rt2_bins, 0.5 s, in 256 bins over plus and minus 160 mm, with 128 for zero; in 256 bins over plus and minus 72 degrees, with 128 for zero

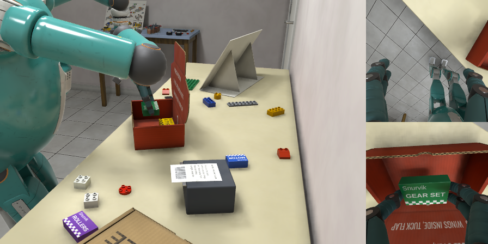R 395 -38 102, 29 -3 -96, 11 99 0, 75, tips 0 -49 146, 12 43 147, -12 43 147. L 351 258 176, 0 -1 -100, 17 -99 1, 126, tips 0 75 145, 12 -74 147, -12 -74 147. Base. Camera 199 -1069 498, 27 88 -40, 96 -29 1

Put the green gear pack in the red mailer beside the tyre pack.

0 128 128 77 128 128 128 133 128 128 128 128 128 128 128 128 128 128 128 128 128 128 128 0 128 128 128 128 128 128 128 128 128 128 128 128
